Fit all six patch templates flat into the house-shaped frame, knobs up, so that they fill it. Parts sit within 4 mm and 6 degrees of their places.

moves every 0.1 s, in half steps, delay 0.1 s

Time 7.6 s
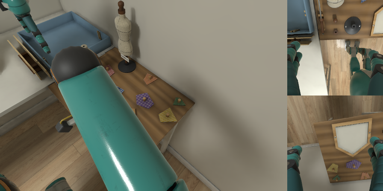C555 R477605292500600500436500577126t500425646i512574647m488574647e511558227 L415583364500600500564500423126t500575645i512426647m488426647e346553355

hold
B501499501
B503495503
B505491506
B508486509
B510482512
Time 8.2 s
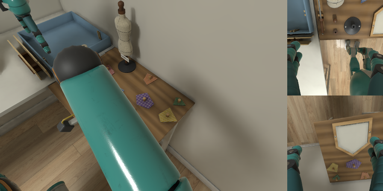C555 R477605292500600500435500576126t500425646i512574647m488574647e514558227 L415583364500600500565500424126t500575645i512426647m488426647e347553354

B512478515
B515475518
B517471520
B518468521
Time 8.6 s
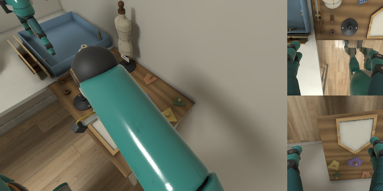C555 R485605293500600500432500573126t500425646i512574647m488574647e523558229 L420582361500600500568500427126t500575645i512426647m488426647e351553348

B519467522
B521466524
B521464525
B521463525
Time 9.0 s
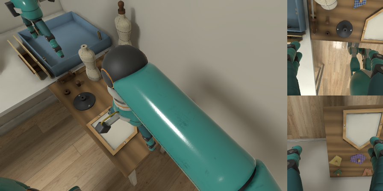C555 R496605294500600500427500568126t500425646i512574647m488574647e539558233 L426582357500600500573500432126t500575645i512426647m488426647e359553340

B521463525
B521464525
B521466524
B520467522
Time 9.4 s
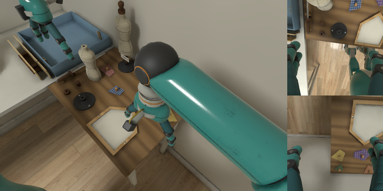C555 R507605295500600500422500563126t500425646i512574647m488574647e556558239 L433582354500600500577500437126t500575645i512426647m488426647e368553331

B518469521
B516472519
B514475517
B512479514
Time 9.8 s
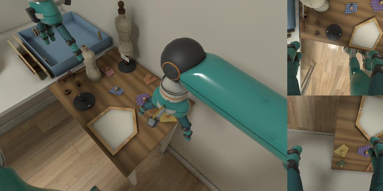C555 R519605298500600500418500557126t500425646i512574647m488574647e570558245 L441582351500600500582500443126t500575645i512426647m488426647e376553325

B510483512
B508487509
B505491506
hold
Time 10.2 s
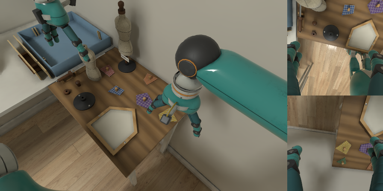C555 R525605300500600500416500554126t500425646i512574647m488574647e577558248 L445583350500600500584500446126t500575645i512426647m488426647e381553321

hold
hold
hold
hold
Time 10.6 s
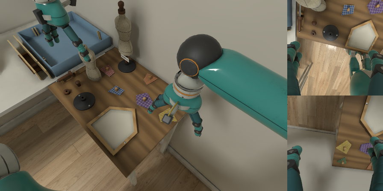C555 R525605300500600500416500554126t500425646i512574647m488574647e578558249 L445583350500600500584500446126t500575645i512426647m488426647e382553321

hold
hold
R503500492 L501500508t500498500i500502500m500502500
R510500479 L504502518498498502500t500490500i500510500m500510500
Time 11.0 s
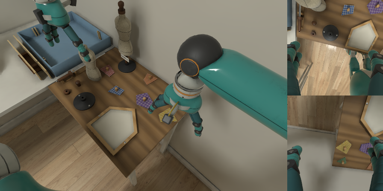C555 R525605300500600500416500554126t500425646i512574647m488574647e578558249 L445583350500600500584500446126t500575645i512426647m488426647e382553321

R517500460 L510504533t500488500i500512500m500512500e522502516
R523500441 L512510549498498502500t500489500i500511500m500511500
R531500424 L516518565498496502500t500492500i500511500m500511500
R534500413 L519524576498494502500t500494500i500511500m500511500
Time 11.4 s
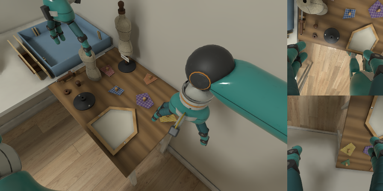C555 R529605292500600501416500554126t500425646i512574647m488574647e583558242 L447584357498600498585500447108t500563646i512438647m488438647e386553324

R533500418 L522528582500494502500t500495500i500511500m500511500
R528500432e529496434 L522532582500496502500t500494500i500511500m500511500e559494521
R519500454 L520534582500496502500t500493500i500511500m500511500e565496523
R509500473 L520534582500494502500t500492500i500511500m500511500e571506524
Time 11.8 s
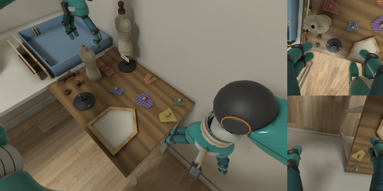C555 R536605275500600501416500554126t500425646i512574647m488574647e592558226 L452590374497600496587501451088t500556646i512451647m488451647e398552329

R505500489 L519536578500494502500t500492500i500511500m500511500
L518534570500496502500t500491500i500512500m500512500
L514532555500498502500t500491500i500512500m500512500
L511532539500498502500t500491500i500512500m500512500
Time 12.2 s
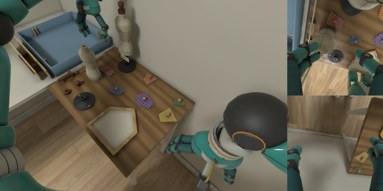C555 R537605271500600501416500554126t500425646i512574647m488574647e593558223 L456597391496600495589501454065t500547646i512464647m488464647e415555335

L505528524t500490500i500511500m500511500
L503522510t500488500i500506500m500506500
L500514504500500502500t500488500i500505500m500505500
L500508500t500488500
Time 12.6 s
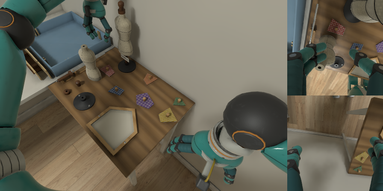C555 R537605271500600500416500554126t500425646i512574647m488574647e593558223 L457603397495600495589502455043t500536646i512476647m488476647e422559337

R500500500 Lt500492498i500508498m500508498
Lt500496500i500501500m500501500
Lt500498500i500499500m500499500
L500500500
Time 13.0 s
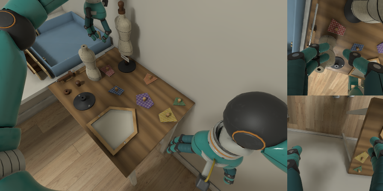C555 R537605271500600500416500554126t500425646i512574647m488574647e593558223 L458604397494600495589503455024t500523645i512482646m488482646e422560337

hold
hold
L500502500
L500508500
L502518500
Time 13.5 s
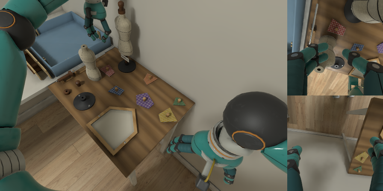C555 R537605271500600500416500554126t500425646i512574647m488574647e593558223 L458605397494600495589503455026t500522646i512479647m488479647e422560337

L502530500
L502540500
L502548500
L502554500
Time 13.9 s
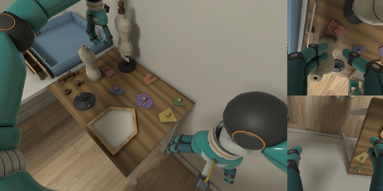C555 R537605271500600500416500554126t500425646i512574647m488574647e593558223 L458612397494600495589503455026t500522646i512479647m488479647e420562338

L502558500
L502558500
L502558500
L502558500
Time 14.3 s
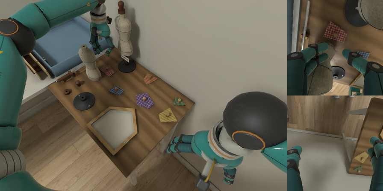C555 R537605271500600500416500554126t500425646i512574647m488574647e593558223 L459625397494600494589503455026t500522646i512479647m488479647e417566339

L500558500e494516503
L500554500e498512502
L500548500
L500540500
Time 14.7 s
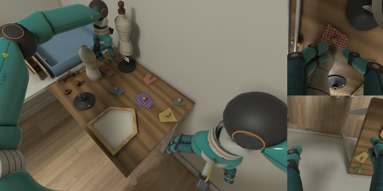C555 R537605271500600500416500554126t500425646i512574647m488574647e593558223 L459637397494600494589503455026t500522646i512479647m488479647e417570340

L500526500
L500516500
hold
hold
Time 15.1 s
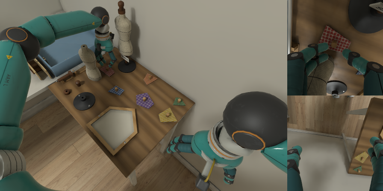C555 R537605271500600500416500554126t500425646i512574647m488574647e593558223 L459642397494600494589503455026t500522646i512479647m488479647e417573341

hold
L500506500
L500514500t500495500i500504500m500504500
L500526500t500494500i500505500m500505500
L502532500t500494500i500505500m500505500
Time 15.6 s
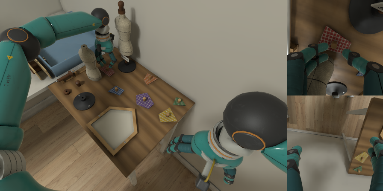C555 R537605271500600500416500554126t500425646i512574647m488574647e593558223 L459643397494600494589503455026t500522646i512479647m488479647e417573341

L502528500t500494500i500505500m500505500
L500518500t500494500i500505500m500505500
L500508500t500494500i500505500m500505500
Lt500494500i500505500m500505500
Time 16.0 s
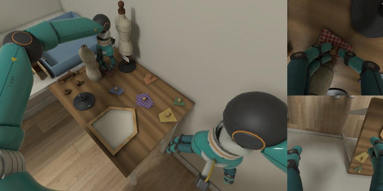C555 R537605271500600500416500554126t500425646i512574647m488574647e593558223 L459650397494600494589502455010t500514646i512486647m488486647e417576342

Lt500494500i500506500m500505500
Lt500498499i500501499m500501499
Lt500496497i500504498m500503498
L500494500t500492496i500506497m500505497
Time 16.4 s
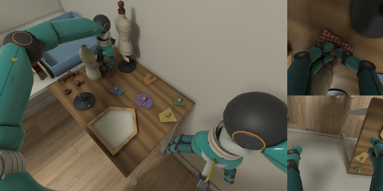C555 R537605271500600500416500554126t500425646i512574647m488574647e593558223 L459650397494600494589502455004t500510647i512489648m488489647e417576342

L500482500t500491496i500507497m500507498
L500462500i500507497m500506498
L500446500i500508497
L500428500
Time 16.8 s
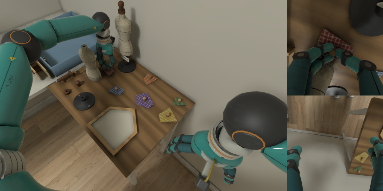C555 R537605271500600500416500554126t500425646i512574647m488574647e593558223 L459646397494600494589502455002t500509645i512489647m488490646e417574341

L500416500
L500412500
L500412500
L500412500
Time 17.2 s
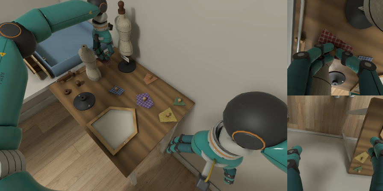C555 R537605271500600500416500554126t500425646i512574647m488574647e593558223 L459628397495600495589502455002t500509645i512489647m488490646e417568340

L500412500e523464489
L500414500500500500500
L502420496
L502436482500502500500
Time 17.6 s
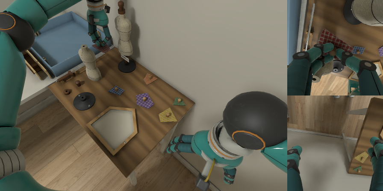C555 R537605271500600500416500554126t500425646i512574647m488574647e593558223 L459611397495600495589503455002t500509645i512489647m488490646e421561338

L504450465500506500500
L503468441500512500500
L505484423500516500500
L507494407500516500500
